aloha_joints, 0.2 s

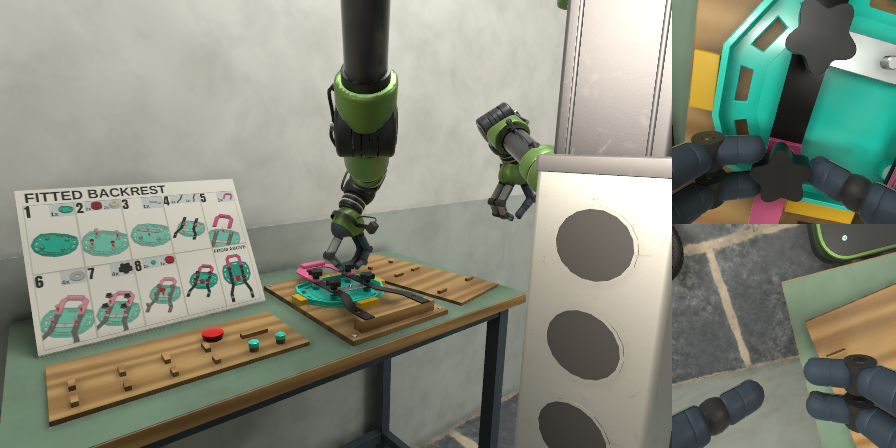R joints 30 -15 128 -37 -95 -120, 307 -426 167, 0 0 -100, 15 99 0, 23, tips 0 -20 129, 12 20 131, -12 20 131. L joints -40 35 43 -26 -109 -44, 510 -80 48, -2 -1 -100, -15 99 0, 23, tips 0 22 129, 12 -19 129, -12 -19 129. Torso joints 741. Base. Camera -286 511 355, 80 -56 -19, -57 -82 0
[-0.696, 0.616, 0.752, -0.454, -1.897, -0.764, 0.19, 0.000, 0.022, 0.129, 0.012, -0.019, 0.129, -0.012, -0.019, 0.129, 0.515, -0.260, 2.238, -0.649, -1.658, -2.102, 0.19, 0.000, -0.020, 0.129, 0.012, 0.020, 0.131, -0.012, 0.020, 0.131, 0.741, 0.000, 0.000, 0.000]

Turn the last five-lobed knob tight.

[-0.743, 0.459, 1.015, -0.681, -1.645, -1.327, 0.03, 0.000, 0.012, 0.125, 0.012, -0.014, 0.127, -0.012, -0.013, 0.127, 0.516, -0.259, 2.236, -0.649, -1.657, -2.101, 0.18, 0.000, -0.020, 0.129, 0.012, 0.019, 0.131, -0.012, 0.019, 0.131, 0.741, 0.000, 0.000, 0.000]
